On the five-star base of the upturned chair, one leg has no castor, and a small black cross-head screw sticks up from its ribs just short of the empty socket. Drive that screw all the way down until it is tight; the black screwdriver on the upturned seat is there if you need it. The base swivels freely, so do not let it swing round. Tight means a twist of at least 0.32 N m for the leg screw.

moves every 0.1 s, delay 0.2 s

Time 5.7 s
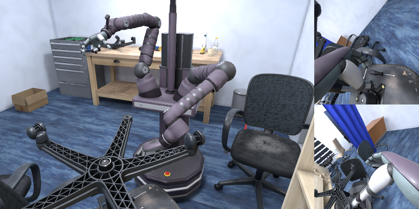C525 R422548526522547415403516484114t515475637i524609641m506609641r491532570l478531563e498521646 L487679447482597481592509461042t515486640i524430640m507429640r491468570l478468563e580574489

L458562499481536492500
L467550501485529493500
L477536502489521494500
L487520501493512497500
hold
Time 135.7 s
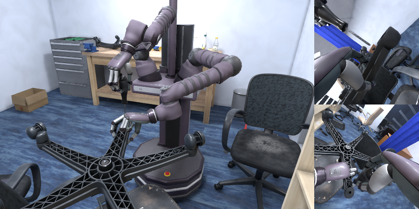C525 R465577454501600502451502413027t521519640i524561640m505560639r491537557l477536552e509501560 L462625435442577473581557489044t515491640i524434641m507431641r491464558l477464552e587560488

R501494502497433499500t497526493i498487495
R500491501497434499500
R499490501497433499500e418514483 Li498516495
R498491501498430498500e435527471
R498493502499426498500e451540459
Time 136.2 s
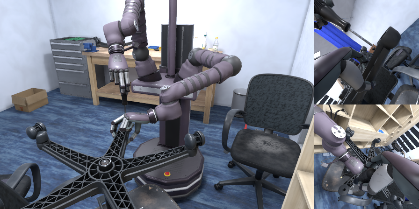C525 R466577454498600502551502414027t518519640i524561640m505561639r491537557l477536552e467492561 L462625435442577473581557489044t515491640i524434641m507431641r491464558l477464552e587560488

R498496502499424498500e466551448
R496499502499430497500
R496502502500441497500t499525493
R496504503501460498500
R497505503501478499500
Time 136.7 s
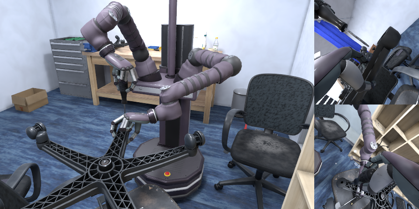C525 R465576454499600499599501486027t517519640i524561640m505561639r491537557l477536552e454509544 L462625435442577473581557489044t515491640i524434641m507431641r491464558l477464552e587560488

R498504503
hold
hold
hold
hold
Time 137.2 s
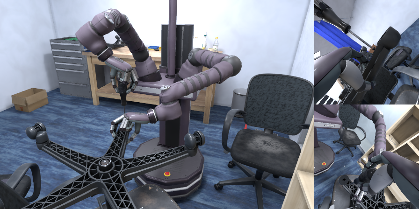C525 R465578455500600500600500506027t516519640i524560640m505562639r491537557l477536552e454515539 L462625435442577473581557489044t515491640i524434641m507431641r491464558l477464552e587560488

hold
hold
hold
R499499501t499526494i498488496
hold
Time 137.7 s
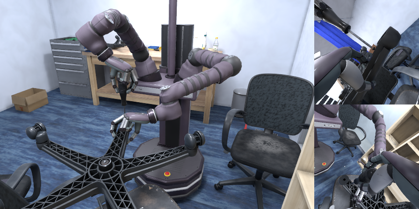C525 R465578455500600500600500505027t516519640i524560640m505562639r491537557l477536552e454516539 L462625435442577473581557489044t515491640i524434641m507431641r491464558l477464552e587560488

R498499502
hold
hold
Rt503526494m501487495
hold
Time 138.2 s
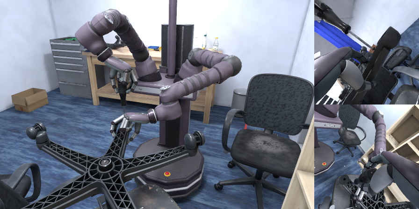C525 R464578455500600500600500505027t513519640i524560640m505562639r491537557l477536552e454516539 L462625435442577473581557489044t515491640i524434641m507431641r491464558l477464552e587560488

hold
hold
hold
hold
hold
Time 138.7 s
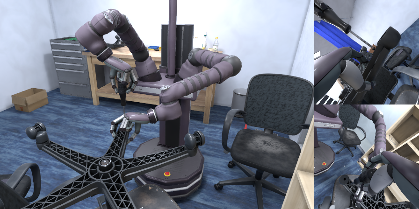C525 R464578455500600500600500505027t514519640i524560640m507562640r491537557l477536552e454516539 L462625435442577473581557489044t515491640i524434641m507431641r491464558l477464552e587560488

hold
hold
Rt504526493m499487494
hold
hold
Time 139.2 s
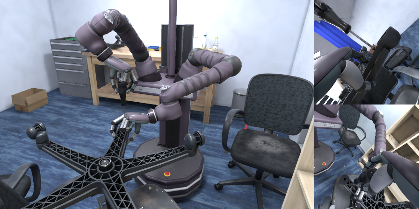C525 R464578455500600500600500505027t514519640i524560640m507562640r491537557l477536552e454516539 L462625435442577473581557489044t515491640i524434641m507431641r491464558l477464552e587560488

hold
hold
hold
hold
hold
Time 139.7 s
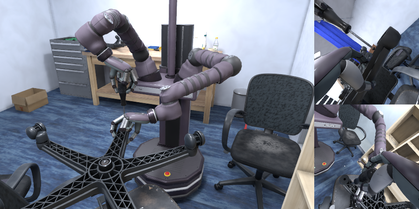C525 R464578455500600500600500505027t515519640i524560640m506562639r491537557l477536552e454516539 L462625435442577473581557489044t515491640i524434641m507431641r491464558l477464552e587560488

hold
hold
hold
hold
hold
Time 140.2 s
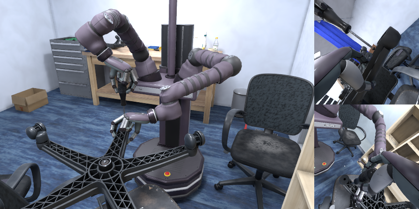C525 R464578455500600500600500505027t515519640i524560640m506562639r491537557l477536552e454516539 L462625435442577473581557489044t515491640i524434641m507431641r491464558l477464552e587560488

R501498501
hold
R501499501
hold
R500501502
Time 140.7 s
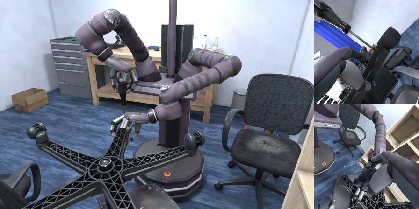C525 R465578455500600500600500505027t515519640i524560640m506562639r491537557l477536552e454516539 L462625435442577473581557489044t515491640i524434641m507431641r491464558l477464552e587560488

R500501502
R500502502
R500502502
hold
R500500502499502500500i497487495
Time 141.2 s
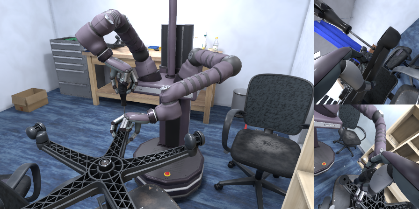C525 R465579455500600500600500505027t515519640i524560640m506562639r491537557l477536552e454516539 L462625435442577473581557489044t515491640i524434641m507431641r491464558l477464552e587560488

R500499502499512500500
R501499502500526500500
R501500501500545500500
R501500501500561500500
R501500501499572500500e523450548
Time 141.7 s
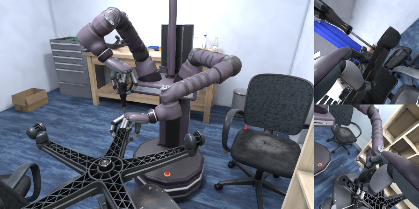C525 R465579455500600500598500481027t515519640i524560640m506562639r491537557l477536552e453509544 L462625435442577473581557489044t515491640i524434641m507431641r491464558l477464552e587560488

R500500501499576500500t509526494m499486494
R499501501499574500500
R499501500499569500500t512526494i497489496
R499502500499566500500e589492513
R499502500499565501500t513526493 Lt500468493i498515495m499516494
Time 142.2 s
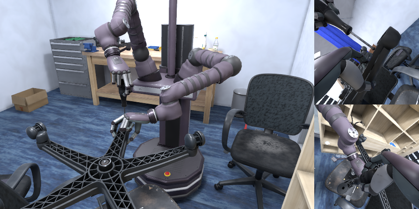C525 R466580454500600502537501407027t510519639i524559640m506563639r491537557l477536552e468492561 L462625435442577473581557489044t515491640i524434641m507431641r491464558l477464552e587560488

R498501501499566501500
R498500501499567502500
R499499500499568502500
R500499500500571502500
R500499500500575502500
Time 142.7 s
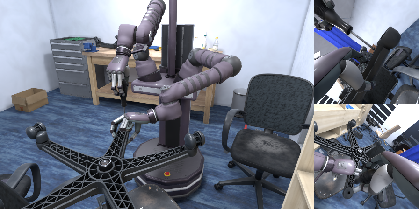C525 R465580454502600501448501415027t513518639i523559640m506562639r491537557l477536552e510502559 L462625435442577473581557489044t515491640i524434641m506430641r491464558l477464552e587560487

R500500501501578502500
R500500502501578502500
R500500503501570502500
R499500504501558502500t511527493m500487495
R499499503501527501500e481521476
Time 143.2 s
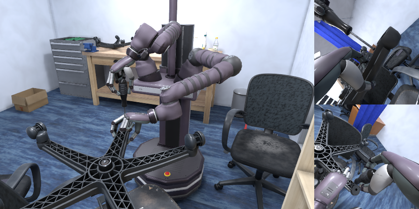C525 R465580453501600499400501502028t513518639i523560640m506562639r491537557l477536552e521529543 L462625435442577473581557489044t515491640i524434641m506431641r491464558l477464552e587560488

R500498503501493500500
R501495502501463500500
R502491502501447500500
R501488502500436501500t504527493i498486495
R501487503500429501500t499526493m500490496
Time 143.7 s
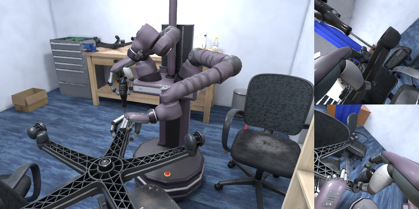C525 R465579453501600500400501495027t522518640i523561640m506560639r491537557l477536552e522528544 L462625435442577473581557489044t515491640i524434641m506431641r491464558l477464552e587560488

R500492503500426501500t496526494
R501496503499427501500
R501499503499428500500
R501499503499429500500e396441519
R501497502498430500500t497526493
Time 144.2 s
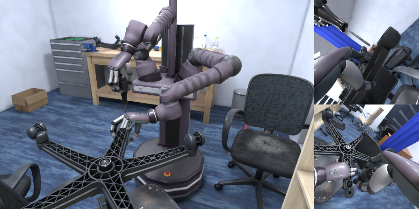C525 R465577454501600502459502409027t521518640i524561640m506560639r491537557l477536552e510501560 L462625435442577473581557489044t515491640i524434641m506430641r491464558l477464552e587560487

R501494501497431499500
R500492501497432499500e399498494
R498490501497431499500e417514482
R498491502498429499500e436528470
R498493502498425498500e451540458
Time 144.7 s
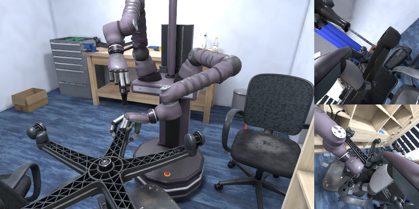C525 R465577455498600502544502410027t518518640i524560640m506561639r491537557l477536552e468492561 L462625435442577473581557489044t515491640i524434641m506430641r491464558l477464552e587560488

R497496502499424497500
R497500502500431497500t498526493i497487495
R496503502500442498500
R496505503500462498500
R497505503500479499500
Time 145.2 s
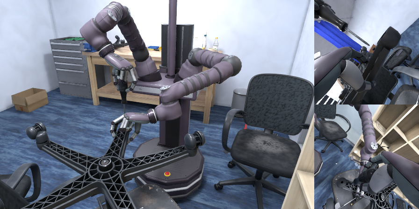C525 R465577454499600500600501494027t516519640i523561640m506562640r491537557l477536552e455510543 L462625435442577473581557489044t515491640i524434641m506431641r491464558l477464552e587560488

hold
R500501502
hold
hold
hold
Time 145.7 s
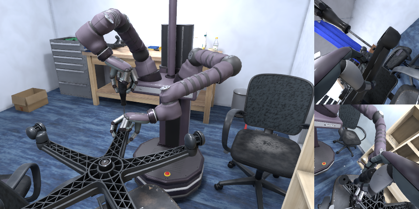C525 R465578455500600500600500506027t515519640i523561640m506562640r491537557l477536552e454515539 L462625435442577473581557489044t515491640i524434641m506430641r491464558l477464552e587560488

hold
hold
hold
hold
hold
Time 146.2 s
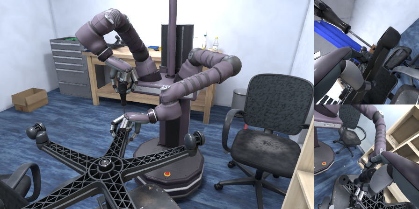C525 R465578455500600500600500506027t515519640i523561640m506562640r491537557l477536552e454515539 L462625435442577473581557489044t515491640i524434641m506430641r491464558l477464552e587560488

hold
hold
hold
hold
hold
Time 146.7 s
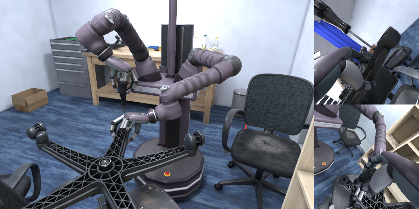C525 R465578455500600500600500506027t515519640i523561640m506562640r491537557l477536552e454515539 L462625435442577473581557489044t515491640i524434641m506430641r491464558l477464552e587560488

hold
hold
hold
hold
R500500502
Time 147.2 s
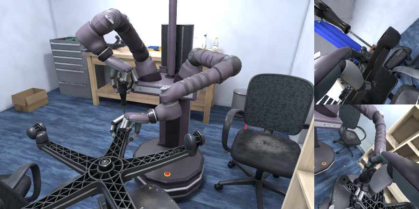C525 R465578455500600500600500506027t515519640i523561640m506562640r491537557l477536552e454515539 L462625435442577473581557489044t515491640i524434641m506430641r491464558l477464552e587560488

hold
R500500502
R500500502
R500501502
R500502501
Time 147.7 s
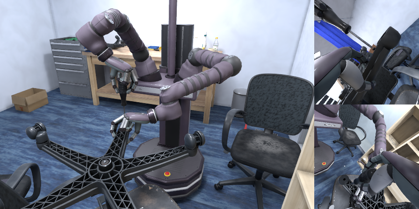C525 R465578455500600500600500506027t515519640i523561640m506562640r491537557l477536552e454515539 L462625435442577473581557489044t515491640i524434641m506430641r491464558l477464552e587560488

R500502501
R500502501t500525494i498487495m500487494
R500501502
R500500502500502500500
R500500502500513500500
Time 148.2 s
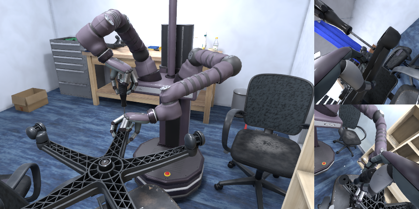C525 R465580455500600500600500506028t515518640i523560640m506562640r491537557l477536552e454515539 L462625435442577473581557489044t515491640i524434641m506430641r491464558l477464552e587560488

R501500501500526500500
R501500501500546500500
R501500501500562500500e511453543
R500501501500572500500
R499501501499576500500t508525494i498489496 Lt499468493i499515496
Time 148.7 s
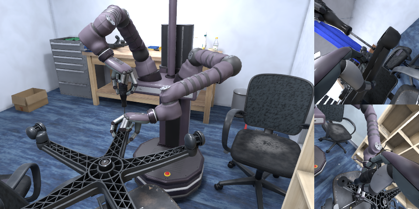C525 R465580454499600501593501464027t510519639i523559640m506563640r491537557l477536552e455505548 L462625435442577473581557489044t515491640i524434641m506430641r491464558l477464552e587560488

R498501501499574500500
R498502501498571500500t512526494e573478525
R498502500499569500500
R498502500499568501500
R498501500499568502500t513526494
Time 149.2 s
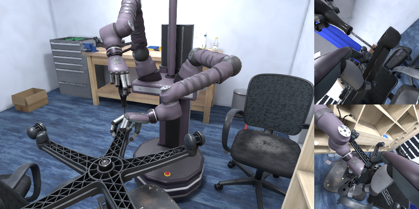C525 R465580454501600502508502400027t508519639i524558639m507563639r491537557l477536552e477491561 L462625435442577473581557489044t515491640i525434642m506430641r491464558l477464552e587561488

R498500501499569502500
R499500501499570502500t514526494
R500500501500573502500
R500500500500575502500
R500500501501578502500e518576452
